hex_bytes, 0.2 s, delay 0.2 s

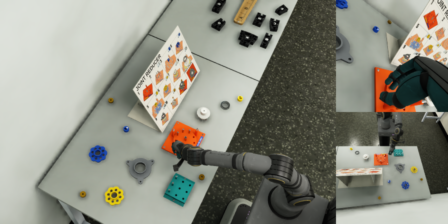R 106 1497 667, 0 100 0, -43 0 90, 15, tips 13 26 104, 17 53 105, 3 53 105. Base. Camera 1598, 4 86 51, 100 -4 0

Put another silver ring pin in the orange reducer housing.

9D669D8267F07F761CD12800800800800800800800800800800800800
